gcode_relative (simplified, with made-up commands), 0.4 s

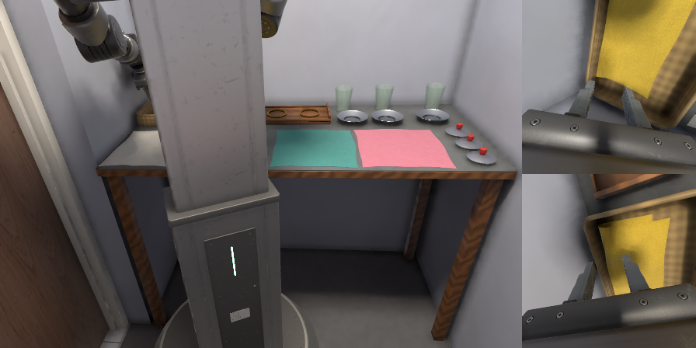R 616 -96 95, 41 -19 -89, -81 37 -45, 42. L 682 76 93, 41 -18 -89, -81 37 -45, 44. Base. Camera -692 89 511, 82 -25 -52, -32 -95 -5

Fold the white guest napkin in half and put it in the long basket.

T1 G91 G1 X-33.9 Y15.9 Z18.9 A0.9 B1.2 C0.1 S58.0
T2 G91 G1 X-27.3 Y11.0 Z19.9 A0.5 B1.5 C0.2 S57.4
